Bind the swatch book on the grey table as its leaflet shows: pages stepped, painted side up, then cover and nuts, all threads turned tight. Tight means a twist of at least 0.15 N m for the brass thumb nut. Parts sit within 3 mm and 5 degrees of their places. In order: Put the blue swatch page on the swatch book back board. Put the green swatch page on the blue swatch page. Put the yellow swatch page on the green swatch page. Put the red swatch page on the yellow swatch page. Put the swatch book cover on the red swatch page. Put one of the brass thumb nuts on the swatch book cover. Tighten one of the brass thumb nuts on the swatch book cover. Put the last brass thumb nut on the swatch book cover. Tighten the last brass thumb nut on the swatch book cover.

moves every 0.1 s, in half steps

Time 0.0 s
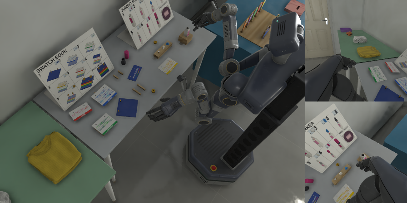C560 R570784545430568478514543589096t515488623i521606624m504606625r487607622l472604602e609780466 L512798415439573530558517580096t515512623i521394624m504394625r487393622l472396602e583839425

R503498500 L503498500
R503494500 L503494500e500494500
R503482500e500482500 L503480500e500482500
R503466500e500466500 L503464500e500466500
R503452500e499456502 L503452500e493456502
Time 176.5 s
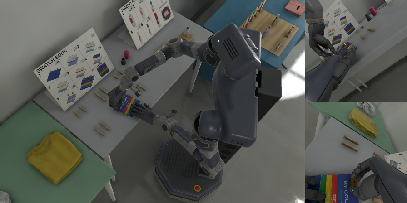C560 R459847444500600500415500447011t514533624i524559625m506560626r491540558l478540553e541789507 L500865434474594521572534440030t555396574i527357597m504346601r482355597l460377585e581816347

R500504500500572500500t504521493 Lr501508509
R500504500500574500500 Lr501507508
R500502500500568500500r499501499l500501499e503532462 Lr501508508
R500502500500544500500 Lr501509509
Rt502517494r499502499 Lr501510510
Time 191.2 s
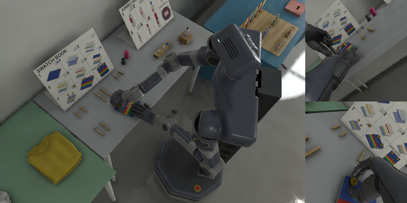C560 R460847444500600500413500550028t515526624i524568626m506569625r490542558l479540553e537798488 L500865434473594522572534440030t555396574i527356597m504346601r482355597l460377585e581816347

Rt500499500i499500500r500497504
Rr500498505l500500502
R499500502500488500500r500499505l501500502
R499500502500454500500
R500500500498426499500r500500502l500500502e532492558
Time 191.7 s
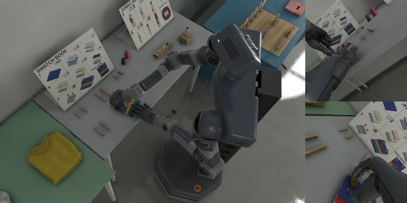C560 R460847444500600501404500529028t515525624i523568626m506568625r490540565l479539557e539798492 L500865434473594522572534440030t555396574i527356597m504346601r482355597l460377585e581816347

R500500500500416500500r500500501l500500502
R499500502499414502500r500500501e516470559 Lr500505506
R500502500498414499500
R499500502500428500500
R499498502499460502500 Lr501505506
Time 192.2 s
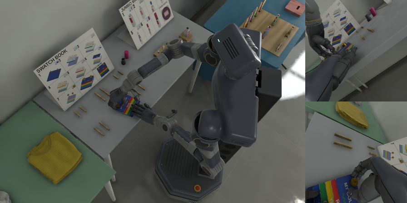C560 R460847444499600501409500459028t515525624i523568626m506568625r490540566l479539559e542790506 L500865434473594522572534440030t555396574i527356597m504346601r482355597l460377585e581816347

hold
Lr501506506
Lm501529523r501508508
Rt500506500i500494500m500495500 Lr501507507
Rt500510500 Lr501505505
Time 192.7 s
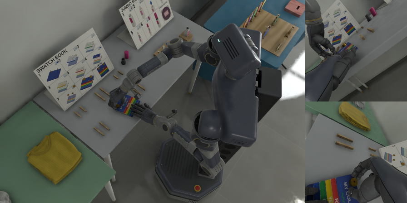C560 R460847444499600500410499457023t515528624i523565626m506566625r490540566l479539559e542789507 L500865434473594522572534440030t555396574i527356597m504346601r482355598l460377585e581816347

Rt500504500i500494500m500495500
Ri500499499m500495500
Rt500502499i500497499m500499499
R500502500t501510497i499494498m500497498r500500498l500500499 Li500501501
Rt502516495i499491498m500494497r500500497l501500497 Lr500506506
Rt502517495m500493497 Li500501500
Ri499491497r500500497l501501497 Li500500499
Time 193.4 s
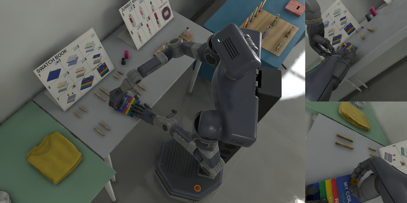C560 R460847444499600500410499457016t515532624i524562626m506563625r490540563l479539557e542789507 L500865434473594522572534440030t555396574i527357597m504346601r482355597l460377585e581816347

Rt501514496i499492498r500500497
Rt501510497i499494498m500495498l500500498 Lr500506507
Rr500500497l500500498
Rl500500498 Li500500501
Rt502515495i498492497m499493497r500501497l500501498
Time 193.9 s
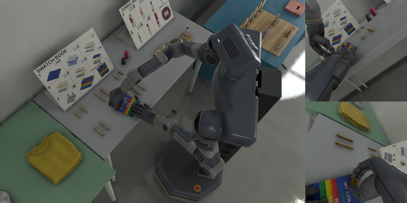C560 R460847444499600500410499457016t515531624i524562625m507563625r490540559l479540553e542789507 L500865434473594522572534440030t555396574i527356596m504346601r482355597l460377585e581816347

Rt502520493i498490496m499491496
Rl500501499
Rt502520493i498489497r499501499l500501499
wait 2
R500500500500510500500r500501499
R500500500500532500500e502514487
R500500500500552500500
